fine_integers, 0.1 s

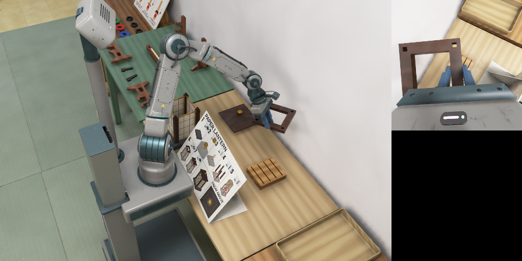R 575 -45 320, 26 -43 -86, -84 -54 2, 27. Base. Camera -248 -878 1498, 32 59 -74, 89 -46 2
57462,-4503,32023,24625,-13313,6573,2724,0,0,0

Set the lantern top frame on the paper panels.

56378,957,33627,25558,-11944,6910,1718,7,6,2
